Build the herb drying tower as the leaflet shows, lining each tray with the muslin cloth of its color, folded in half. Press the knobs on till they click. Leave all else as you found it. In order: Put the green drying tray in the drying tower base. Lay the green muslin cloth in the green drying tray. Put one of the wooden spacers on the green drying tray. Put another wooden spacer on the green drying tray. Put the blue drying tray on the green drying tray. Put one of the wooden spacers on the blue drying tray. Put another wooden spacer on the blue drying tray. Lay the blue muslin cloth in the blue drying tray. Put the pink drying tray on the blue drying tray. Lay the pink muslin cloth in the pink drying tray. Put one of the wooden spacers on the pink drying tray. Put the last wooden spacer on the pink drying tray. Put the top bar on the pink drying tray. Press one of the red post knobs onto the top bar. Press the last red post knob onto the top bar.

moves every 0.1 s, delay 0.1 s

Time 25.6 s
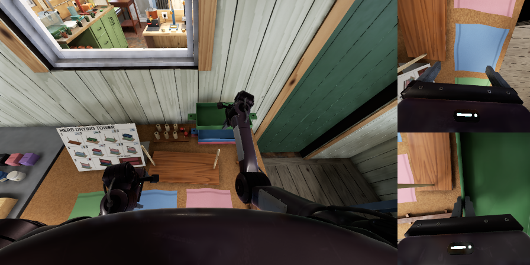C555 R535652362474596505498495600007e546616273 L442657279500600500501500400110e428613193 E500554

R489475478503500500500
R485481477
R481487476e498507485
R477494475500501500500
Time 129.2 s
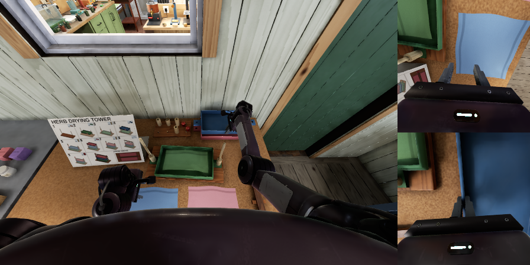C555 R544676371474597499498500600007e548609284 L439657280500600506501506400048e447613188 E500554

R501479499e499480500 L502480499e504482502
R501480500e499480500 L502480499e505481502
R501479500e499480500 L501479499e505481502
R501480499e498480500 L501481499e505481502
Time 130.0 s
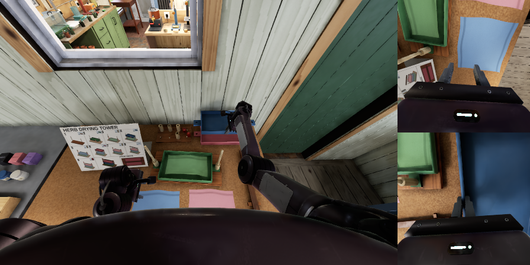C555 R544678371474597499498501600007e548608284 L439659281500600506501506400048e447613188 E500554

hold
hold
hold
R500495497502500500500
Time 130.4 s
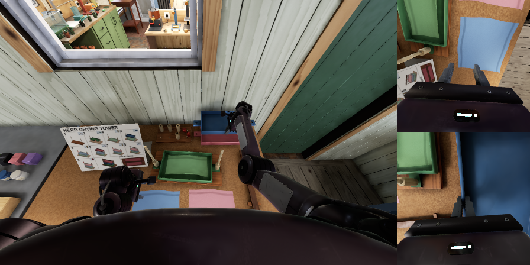C555 R544677371474597499498501600007e548608284 L439659280500600506501506400048e448612187 E500554

R500490495
R498484492
R497477490502500500500
R496472486503500500500
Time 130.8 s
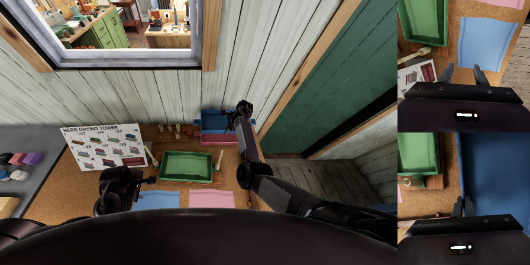C555 R543672369474597501498499600007e547610281 L439659280500600506501506400048e447612187 E500554

R495468483503500501500
R495466483502500501500
R495465483502500500500
R495466483502500500500
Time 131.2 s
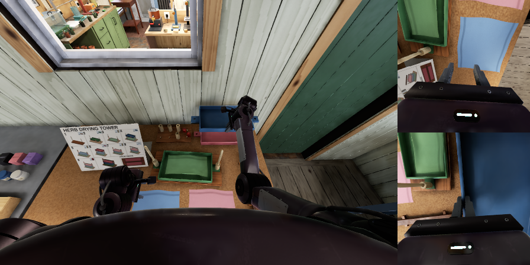C555 R540658363474596504499495600007e546616273 L439659281500600506501506400048e448612188 E500554

R494467483502500500500
R492469482503499501500
R490474481
R486482479501501500500
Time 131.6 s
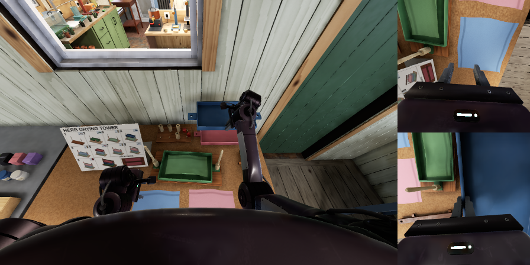C555 R537644355474596508498491600007e548620267 L439659281500600506501506400048e447612188 E500554

R481488478
R476494476501501500500
R474498475
R473500474500501501500
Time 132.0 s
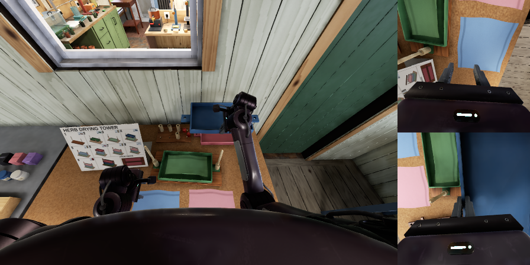C555 R527640345475596509500491600007e549623261 L439659281500600506501506400048e447612188 E500554

R473501474
R473501474
R473500474501501500500
R472500474
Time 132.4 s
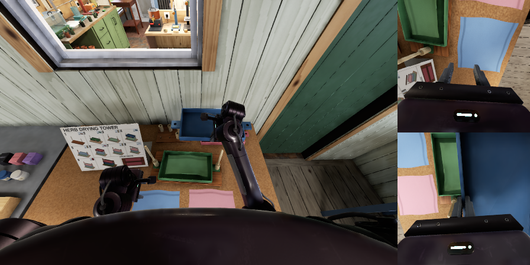C555 R514640334474596509501491600007e550625253 L439659281500600506501506400048e447612188 E500554

R472500474500501501500
R473500474500501501500
R473501474
R473501474501501500500
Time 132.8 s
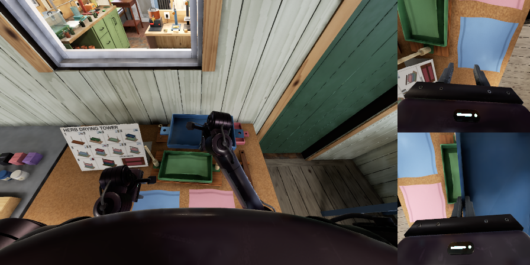C555 R502640322474596509504491600007e552627248 L439659281500600506501506400048e447612188 E500554

R473500474
R473501474
R473502475500500501500
R476503478
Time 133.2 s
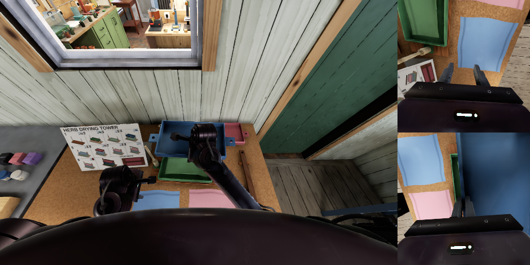C555 R489641311475596510505491599007e555627246 L439659281500600506501506400048e447612188 E500554

R481503481500500500500
R487503486
R493501491 L502500499
R497500495
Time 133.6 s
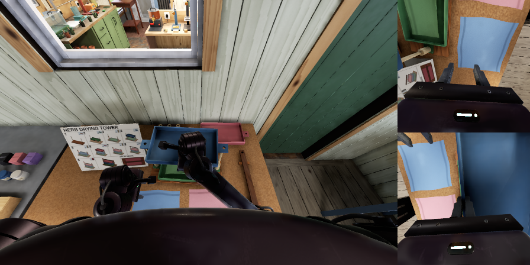C555 R481643304475596509505492600007e555627246 L439659281500600506501506400048e447612188 E500554

hold
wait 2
R502500500
R502502500500500500500
R501503500
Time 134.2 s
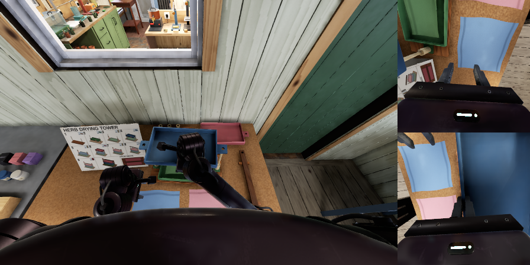C555 R480643304475596509505492600007e554627245 L439659281500600506501506400048e447612188 E500554

R501505500500500500500
R502507500500500500500
R502508499499500501500
R502508499
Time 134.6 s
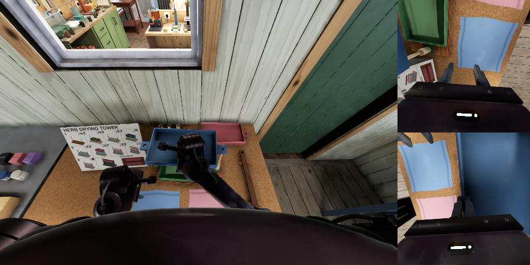C555 R480645304475596508505493600007e553627244 L439659281500600506501506400048e447612188 E500554

R501508499500500500500
R501508499
R501509500499500500500
R501509499
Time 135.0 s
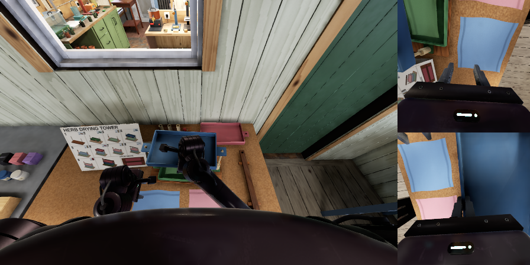C555 R480649304475597506505495600007e552628241 L439659281500600506501506400048e447612188 E500554

R501508499500500500500
R502507499500500500500
R502506500
R501504499500500500500
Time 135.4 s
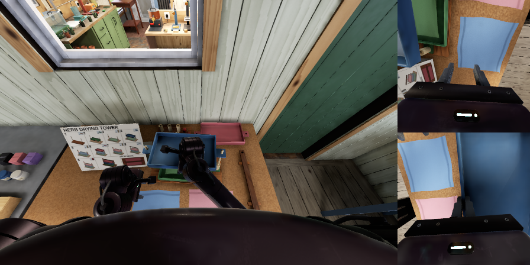C555 R481653304475597504505498600007e550628239 L439659281500600506501506400048e447612188 E500554

hold
R501500499
hold
hold
hold
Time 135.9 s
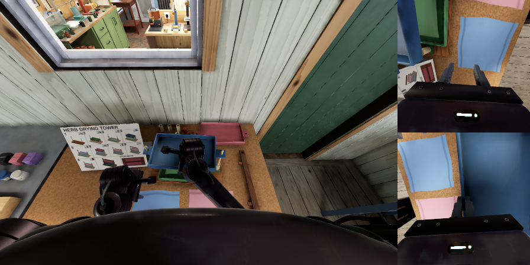C555 R480655304475597503505498600007e550627238 L439659281500600506501506400048e447612188 E500554

R501501499 L502501499
R501506500e497507501 L502506499e507508501
R501513499e497515501 L501514499e507516501
R502519499e498520502 L501520499e506521501
R501524500e498520501 L502524500e507521501
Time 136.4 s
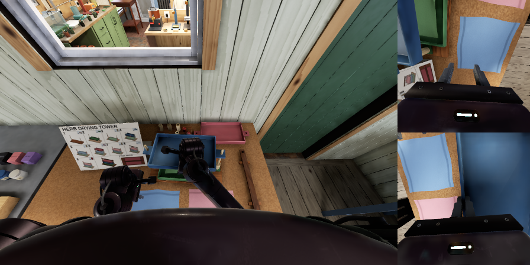C555 R480655304475597503505498600007e549627238 L439659281500600506501506400048e448612188 E500554

R501525499e497520501 L502525499e507521501
R501522499e499520502 L501522499e507521501
R502519499e499520503 L502519499e506521501
R502518499e499520504 L502519499e506521501
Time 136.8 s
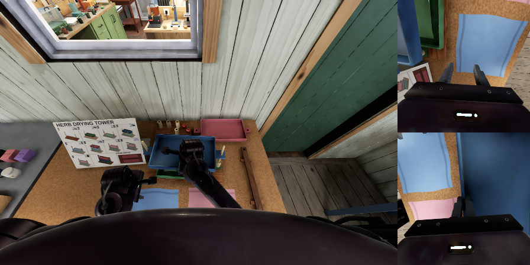C555 R480657304475597503505499600007e549627237 L439661281500600506501506400048e448612188 E500554

R501519499e499520504 L502520499e506521501
R501520500e498520503 L501520499e507521501
R501519500e499520503 L501519499e506521501
R501519499e499520504 L502519499e506521501
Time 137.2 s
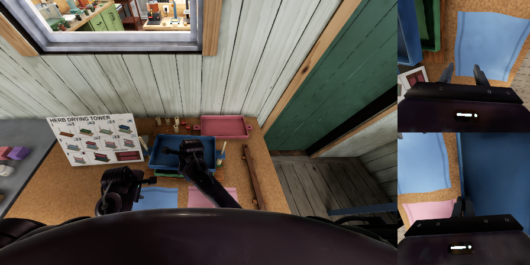C555 R480657304475597503505498600007e549627237 L439661281500600506501506400048e448612188 E500554

R501518499e500520504 L502519500e506521501
R501514499e500520506 L502515500e505521502
R501507499e500514506 L501507499e505515502
Re499505504
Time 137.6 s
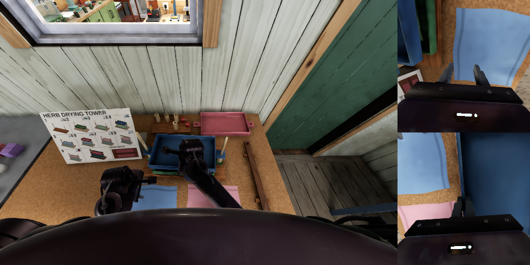C555 R480656304475597503505498600007e549629237 L439660281500600506501506400048e448614188 E500554

R502500499
hold
hold
hold
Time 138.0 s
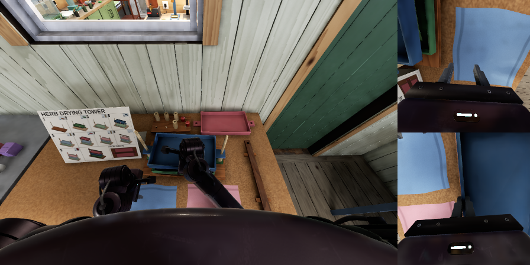C555 R480655304474597503505498600007e549627237 L439658281500600506501506400048e447612188 E500554

hold
R501501499
hold
hold
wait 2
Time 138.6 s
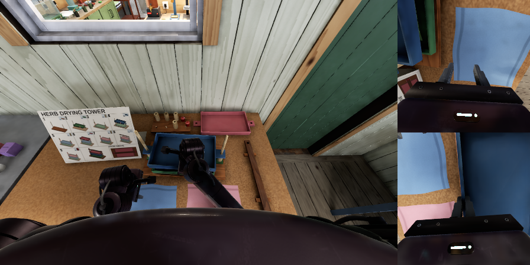C555 R480655304474597504505498600007e549628237 L439659281500600506501506400048e447612188 E500554

R501502500499500500524
hold
hold
hold
hold
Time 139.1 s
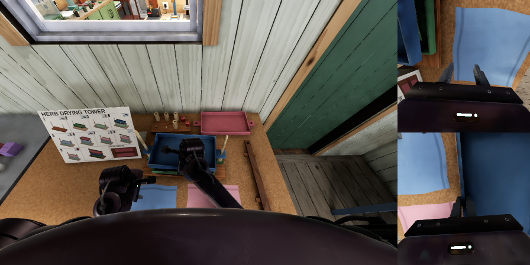C555 R480655304474597503505498600018e549627238 L439659281500600506501506400048e447613188 E500554

hold
hold
hold
hold
Re498500499
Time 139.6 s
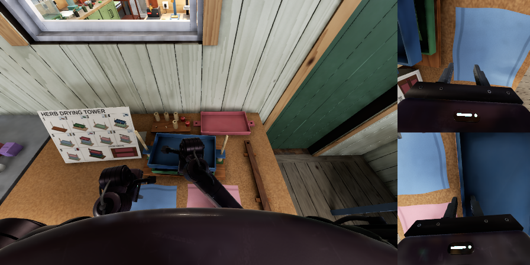C555 R480655304474597503505499600031e549627237 L439659281500600506501506400048e447612188 E500554

Re496499495
Re495499494
R501499499e495499494
R501495499e496500498
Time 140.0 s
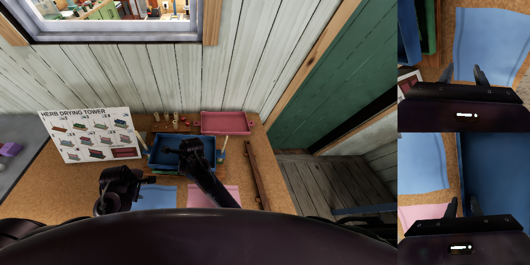C555 R480655304475597503505499600031e548627235 L439659281500600506501506400048e447612188 E500554

R501491499e498500502
R502485499e499500507
R502478499501500500500e499500510
R504475498502498499500e501500512
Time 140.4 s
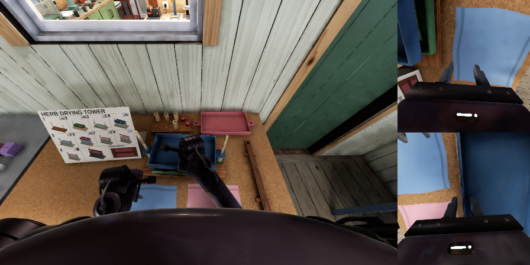C555 R480650304474597503505498600031e547627235 L439659281500600506501506400048e447612188 E500554

R507477498502496498500e503500513
R511486498504494497500
R515494498506492496500
R518497497506490496500
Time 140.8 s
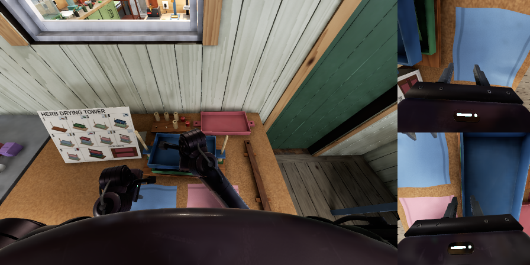C555 R484642304478597507498493600031e549627238 L439659281500600506501506400048e448612188 E500554

R518498497506490496500
R517498498506490495500
R517498498506490495500
R517498498507490495500
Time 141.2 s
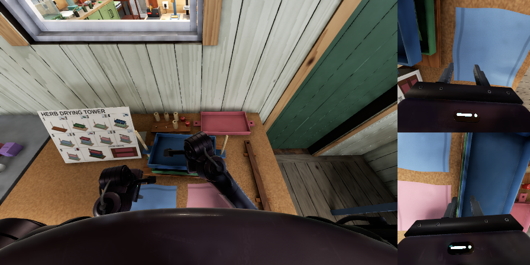C555 R491640303483598513482484597031e556628238 L439659281500600506501506400048e447612188 E500554

R518499497507490495500
R518498498506490495500
R517498498506490495500
R517498498506490495500
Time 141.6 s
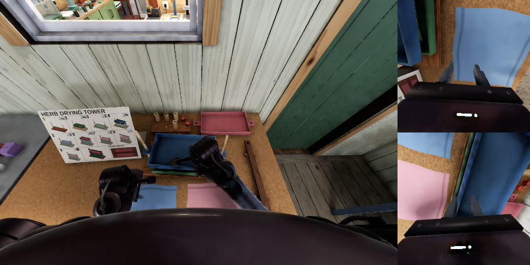C555 R498640302488597521465476591031e565628238 L439659281500600506501506400048e447613188 E500554

R517498498506490495500
R517497498507490496500
R517497498507490496500
R518498498506490495500
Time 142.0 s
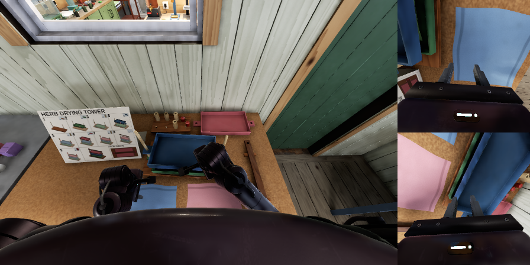C555 R506638302491595529450471581031e574626236 L439659281500600506501506400048e447613188 E500554

R518498498506490495500
R517498498506490495500
R517498498507490495500
R517497498507490495500
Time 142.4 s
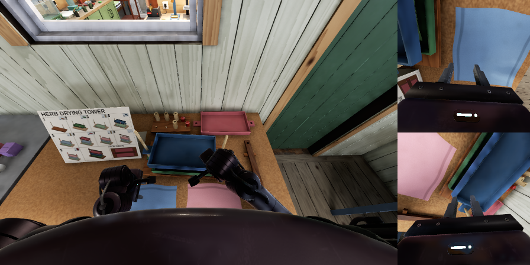C555 R513637301493593537436468569031e584624234 L439659281500600506501506400048e447613188 E500554

R517497497506490495500
R515498498505492496500
R512499499505493497500
R509499499504495498500
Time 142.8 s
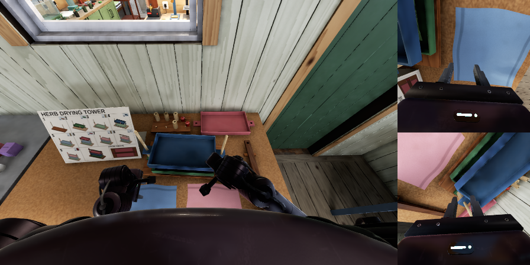C555 R519636301494589544425467557031e595619232 L439659281500600506501506400048e447613188 E500554

R507499499502497498500
R505500499501498499500
hold
hold
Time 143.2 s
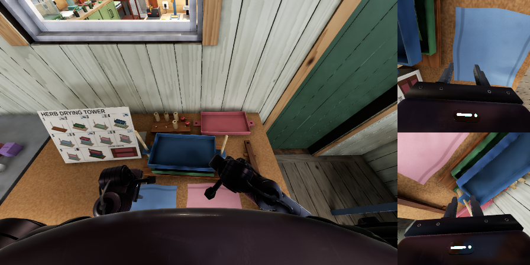C555 R521636300494588547421467552031e600615231 L439659281500600506501506400048e447613188 E500554

R501500500
B500505500
B501515500
B502527500
B503537501
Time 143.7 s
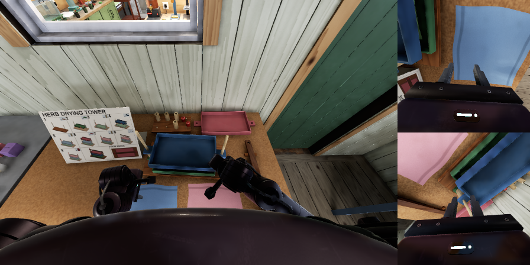C555 R520636301493588547421466552031e598616232 L438658281500600506501506400048e446613188 E500554

B504545501
B504552500
B504557500
B505559501
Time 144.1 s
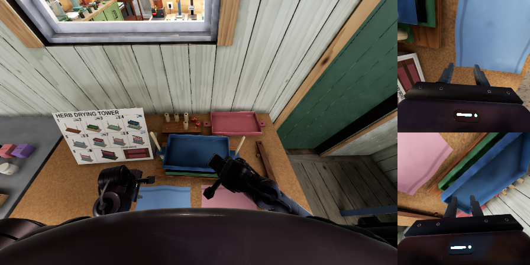C555 R519636301493588547421466552031e593616232 L437658281500600506501506400048e443612189 E500554

L499500498 B505559501
B504556501
B504551500
B504545500
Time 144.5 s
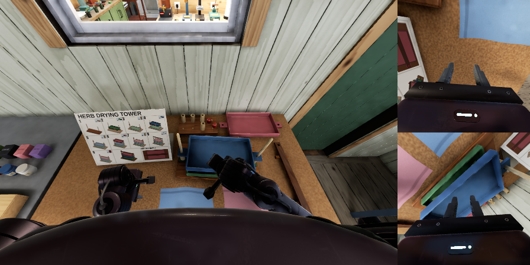C555 R520636301494588547421467552031e598616232 L438659281500600506501506400048e448612188 E500554

B503537500
B502527501
B501516501
hold
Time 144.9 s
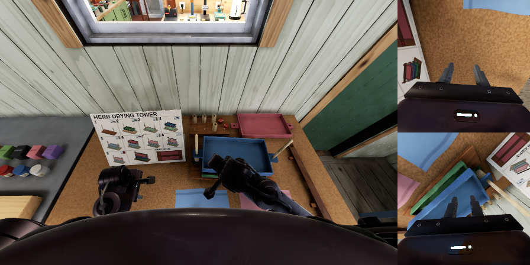C555 R520636300494588547421467552031e599616232 L438659281500600506501506400048e448612188 E500554

hold
hold
hold
hold
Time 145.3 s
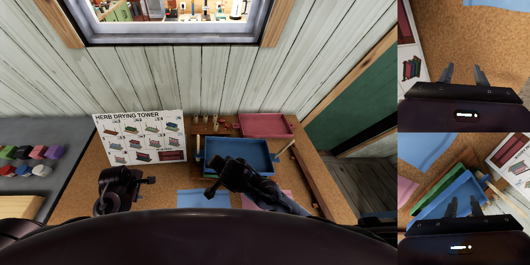C555 R520636301493588547421466552031e597616232 L437658281500600506501506400048e446612188 E500554

hold
hold
hold
hold
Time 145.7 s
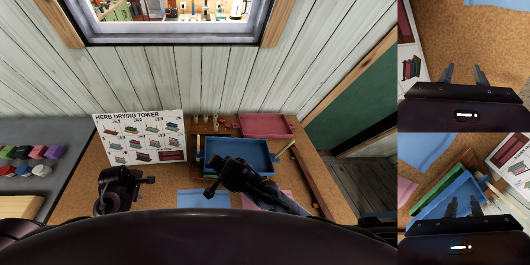C555 R520636301494588547421467552031e598616232 L437659281500600506501506400048e447612188 E500554

hold
R501500502501499499512
R502500506501497498500
R504500511502495497500
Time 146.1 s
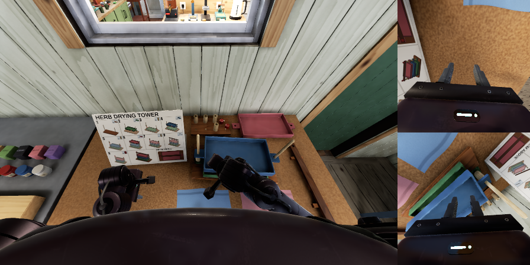C555 R520636301494588547421467551031e598616232 L437659281500600506501506400048e447612188 E500554

R506500515503493496500
R508500520505491495500
R509500524505489495500
R510501526505489494500
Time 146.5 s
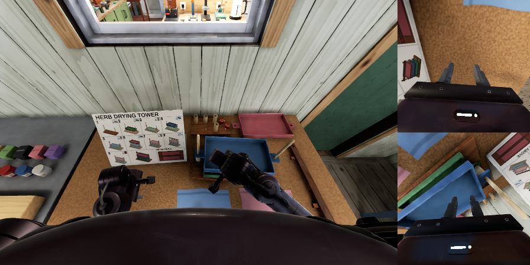C555 R522636308494586551414470541031e596617230 L437659281500600506501506400048e447612188 E500554

R509500525506489494500
R509500526506489494500
R510500525505489494500
R510500525505489494500
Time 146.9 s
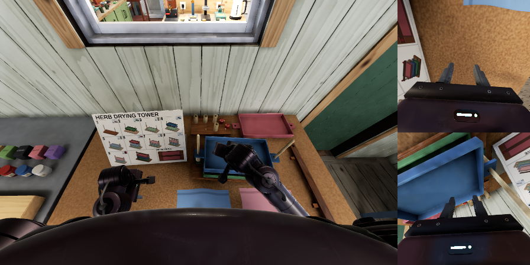C555 R526637319492583555407474525043e589620226 L437659281500600506501506400048e447612188 E500554

R509500525506489494500
R509500526506489494500
R508500526505489494500
R503500528504491494500
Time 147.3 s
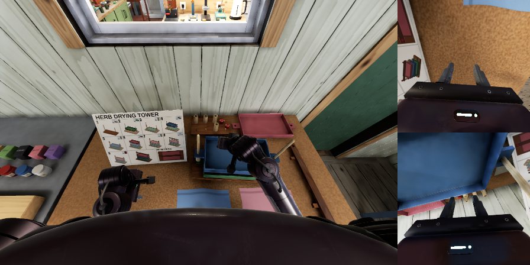C555 R531637332489579561402483504043e578624225 L437659281500600506501506400048e447612188 E500554

R498500530504493495500
R494500533503494497500
R490500534502496498500
R487499535502497498500
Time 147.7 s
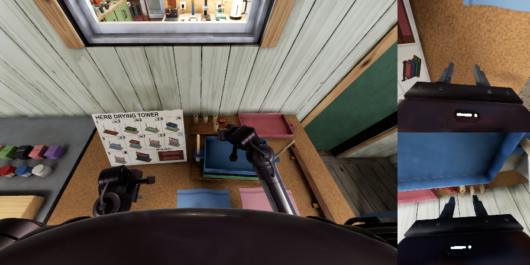C555 R531638344488577563401490493043e571626234 L437659281500600506501506400048e447612188 E500554

R486499536502497498500
R485499536502496499500
R485500536502496499500
R485500535502497498500
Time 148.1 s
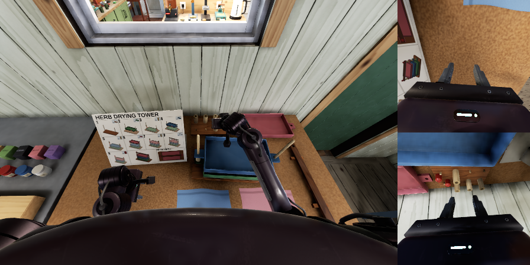C555 R524638362486575564401493486043e569625250 L437659280500600506501506400048e447612188 E500554

R486499535502497498500e498488536
R486499536502497498500e496487534
R486500535502496498500
R486503533502496499500
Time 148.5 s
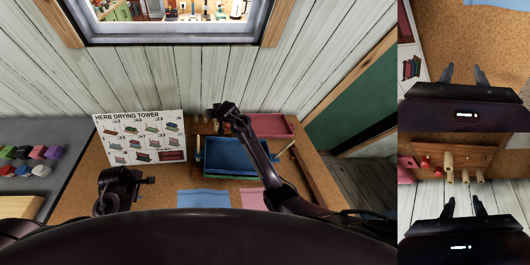C555 R518638377485574565402497482043e566620266 L437659280500600506501506400048e447612188 E500554

R487507530502497499500
R491516524502498499500
R494523518
R497526511
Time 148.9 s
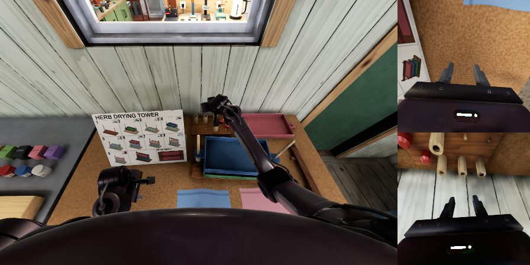C555 R513641391484573566403500477043e563614277 L437659280500600506501506400048e447612187 E500554

R498525507
R499520503
R499512502
R499505500
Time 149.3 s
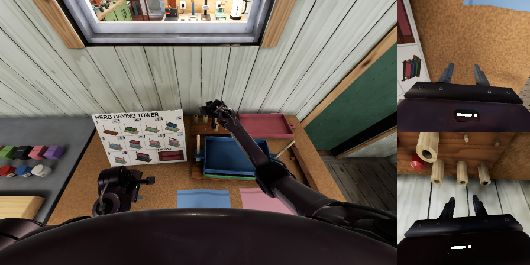C555 R511652396484573567403500476043e561613279 L437658280500600506501506400048e447612187 E500554

hold
hold
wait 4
R500498499
hold
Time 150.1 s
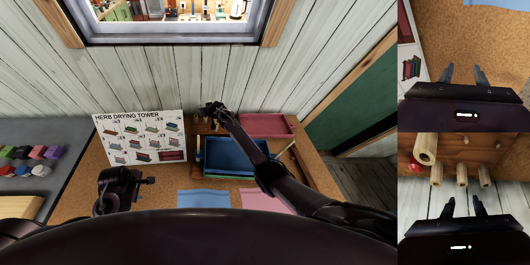C555 R511655397483573567403500476043e560613279 L437658280500600506501506400048e447612187 E500554

hold
hold
R500501499
R500504499
R500508499
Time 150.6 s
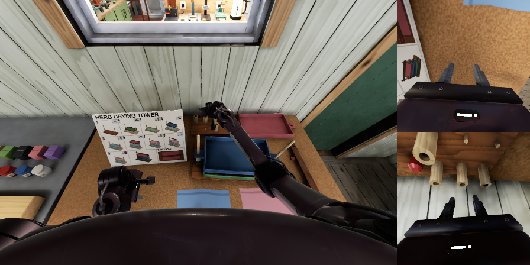C555 R511655397483573567403500476043e560613279 L437658280500600506501506400048e447612187 E500554

R500512500
R500515500
R501516501
R501518500
